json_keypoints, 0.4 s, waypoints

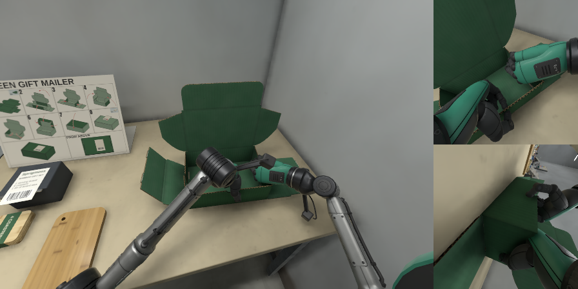R 475 -228 54, 90 -6 -42, 7 100 -1, 0, tips 15 39 125, 26 51 125, 5 52 125, -10 43 56, -22 42 51. L 379 -130 49, -23 -22 -95, -96 19 19, 0, tips 18 -31 108, 21 -44 100, 6 -45 63, -10 -42 56, -22 -42 51. Base. Head -10 38. Camera 115 -13 504, 72 -14 -68, -17 -98 1
{"right": {"points": [366.1, -220.2, 104.3, 473.9, -237.8, 53.6, 475.2, -217.8, 53.5], "thumb": [15.4, 39.0, 124.8], "index": [25.5, 51.1, 125.1], "middle": [5.3, 52.1, 124.9], "ring": [-10.3, 43.0, 56.0], "little": [-21.9, 41.6, 50.6]}, "left": {"points": [406.7, -102.8, 163.1, 369.3, -127.6, 51.3, 388.6, -131.4, 47.5], "thumb": [17.8, -30.9, 108.4], "index": [21.1, -44.4, 100.5], "middle": [6.5, -44.6, 62.9], "ring": [-10.0, -42.3, 56.1], "little": [-21.7, -41.8, 51.2]}, "base": [0.0, 0.0, 0.000], "head": [-0.173, 0.669]}

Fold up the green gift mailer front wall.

{"right": {"points": [366.1, -221.5, 92.8, 474.4, -238.8, 43.1, 475.6, -218.8, 42.9], "thumb": [18.2, 66.1, 112.8], "index": [20.2, 39.1, 120.1], "middle": [5.3, 43.1, 118.9], "ring": [-10.4, 43.2, 55.9], "little": [-21.4, 41.6, 50.5]}, "left": {"points": [407.7, -104.5, 151.8, 369.6, -127.9, 39.9, 389.4, -131.7, 35.9], "thumb": [18.9, -43.8, 98.7], "index": [22.9, -35.5, 98.4], "middle": [6.4, -44.1, 63.2], "ring": [-10.1, -42.6, 55.8], "little": [-21.1, -41.0, 51.9]}, "base": [0.0, 0.1, 0.000], "head": [-0.175, 0.669]}
